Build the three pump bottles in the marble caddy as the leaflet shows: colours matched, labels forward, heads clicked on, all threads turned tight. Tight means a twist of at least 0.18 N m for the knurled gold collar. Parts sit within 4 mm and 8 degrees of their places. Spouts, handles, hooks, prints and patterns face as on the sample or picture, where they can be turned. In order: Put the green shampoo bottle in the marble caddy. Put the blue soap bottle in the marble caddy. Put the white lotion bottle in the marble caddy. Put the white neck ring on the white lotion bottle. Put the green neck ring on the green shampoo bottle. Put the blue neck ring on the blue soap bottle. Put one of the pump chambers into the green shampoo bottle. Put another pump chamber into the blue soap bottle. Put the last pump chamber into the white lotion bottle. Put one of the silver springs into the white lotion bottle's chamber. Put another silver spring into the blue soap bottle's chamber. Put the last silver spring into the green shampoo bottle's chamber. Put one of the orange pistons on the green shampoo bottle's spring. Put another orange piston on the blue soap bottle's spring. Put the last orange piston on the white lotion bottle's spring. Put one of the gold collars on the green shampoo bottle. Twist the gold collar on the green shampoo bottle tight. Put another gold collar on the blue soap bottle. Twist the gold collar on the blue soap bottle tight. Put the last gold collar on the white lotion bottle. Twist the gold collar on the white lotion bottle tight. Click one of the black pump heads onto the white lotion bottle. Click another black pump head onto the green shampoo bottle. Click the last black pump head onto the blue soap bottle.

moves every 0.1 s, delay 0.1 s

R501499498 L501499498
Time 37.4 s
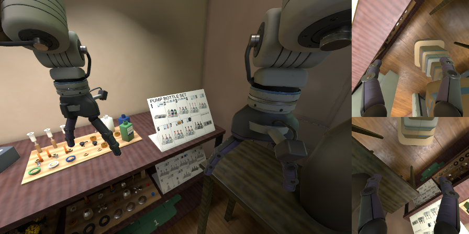C525 R536553297500600500403500524126t500426646i500574647e569483249 L445555324500600500597500476126t500575646i500426647e411485279 E514525

E510502
E534506
L501498499 E567512
E599519
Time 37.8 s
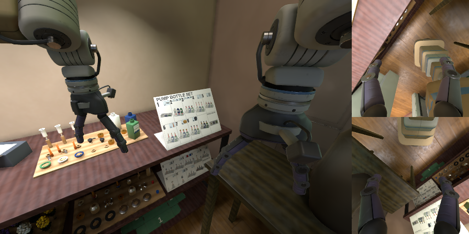C526 R541553294500600500405500532126t500426646i500574647e571483244 L452555328500600500595500468126t500575646i500426647e415485286 E518526

E622523
E630524
E621522
E596518
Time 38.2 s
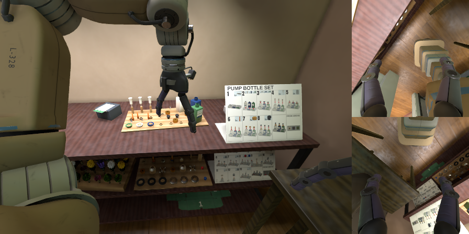C532 R569550267500600500432500574126t500426646i500574647e570481208 L508553339500600500568500426126t500575646i500426647e455482321 E547531

E560511
hold
hold
hold
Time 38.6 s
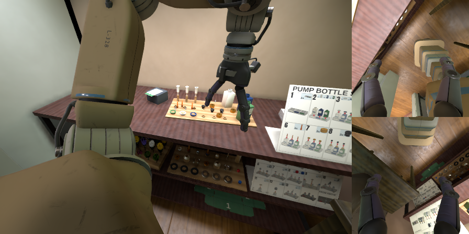C534 R577549248500600500454500589126t500426646i500574647e563480191 L537552334500600500546500411126t500575646i500426647e481481330 E563534

hold
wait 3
E490498
E470494
E443488
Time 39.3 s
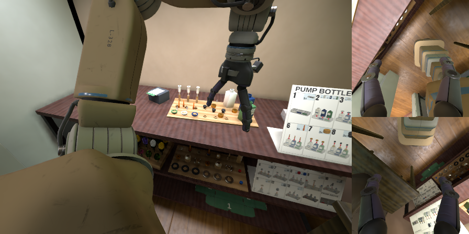C534 R577549248500600500454500589126t500426646i500574647e563480191 L537552334500600500546500411126t500575646i500426647e481481330 E563534

E415481
E388475
E366470
E347465
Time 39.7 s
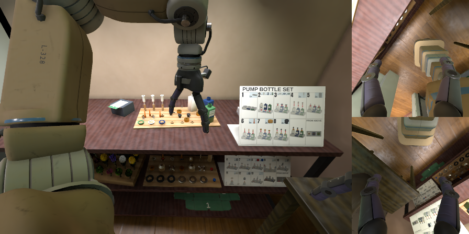C530 R567551270500600500429500570126t500426646i500574647e571481211 L502553339500600500571500430126t500575646i500426647e450483318 E545530

E335463
E328461
E329461
R501499499 E336463
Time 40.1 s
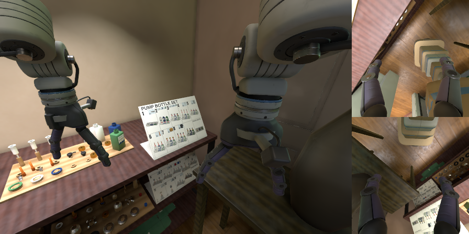C521 R525554301500600500400500509126t500426646i500574647e565485259 L431557314500600500600500491126t500575646i500426647e404486264 E505521

E347466
E365470
E389475
E416481
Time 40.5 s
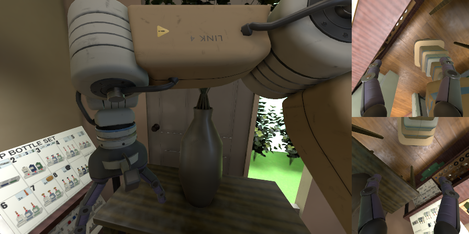C513 R472558299500600500417500444126t500426646i500574647e530488292 L391560250500600500583500556126t500575646i500426647e402490195 E466513

E447488
hold
hold
hold
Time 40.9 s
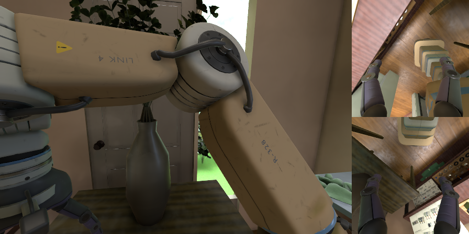C509 R452560288500600500437500423126t500426646i500574647e510490297 L389562217500600500563500577126t500575646i500426647e415492167 E449509

hold
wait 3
R502497500 L502497500
R502493500e496498501 L502493500e497497502
R502488500e494493503 L502488500e495493501
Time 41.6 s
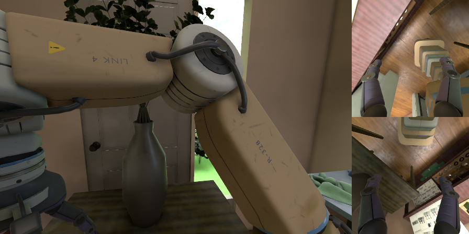C509 R452560287500600500437500422126t500426646i500574647e509490297 L389562216500600500562500578126t500575646i500426647e416492166 E448509

R502484500e494488503 L501483499e495487501
R502480500e495485501 L501479500e496484502
R502475500e496483498 L502475500e497482504
R501472500e496481495 L502471500e499480505
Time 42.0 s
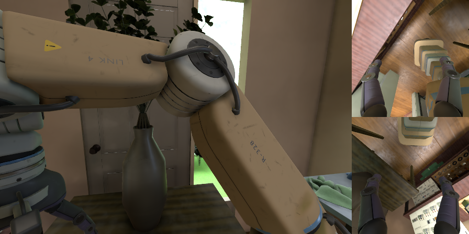C509 R451559288500600500437500422126t500426646i500574647e507492299 L388562216500600500562500578126t500575646i500426647e414493167 E448509

R501474500e496481496 L502473500e500479504
R502478500e496482499 L502478500e500480503
R502479500e497482500 L501478501e500479503
R502479500e497482500 L501478501e500480503
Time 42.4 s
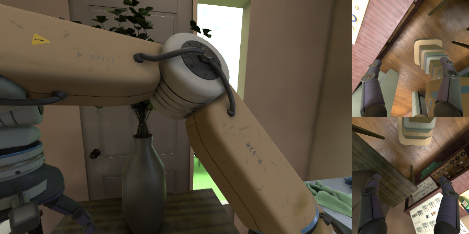C509 R450558289500600500437500422126t500426646i500574647e505492298 L388560217500600500563500578126t500575646i500426647e413493168 E448509

R502478500e497482499 L502478500e500480502
R502477500e497481498 L502476500e500479502
R502479500e498481500 L502478500e499480502
R502479500e498481500 L502479500e499480502
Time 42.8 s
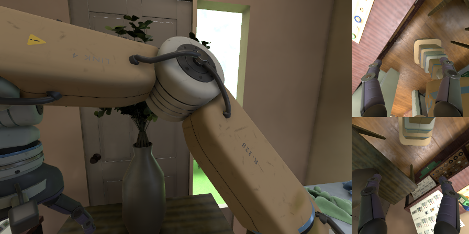C509 R449558289500600500437500422126t500426646i500574647e504493298 L387560217500600500563500578126t500575646i500426647e413493169 E448509

R502478500e499480499 L502478500e500479502
R502478500e499480498 L502478500e500479502
R502478500e499480498 L502477500e500480503
R502478500e499480499 L502477500e500479503
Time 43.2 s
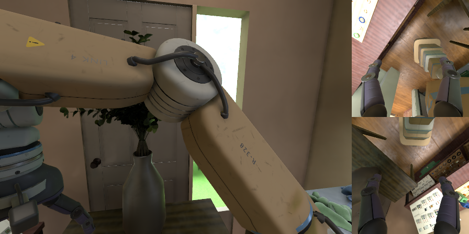C509 R449558289500600500437500422126t500426646i500574647e503493299 L387561218500600500562500578126t500575646i500426647e412493169 E448509

R502479500e499480499 L502478500e500480502
R502479500e498481499 L502479500e499480502
R502478500e498480499 L502478501e499479503
R502478500e499480499 L502478500e499479503
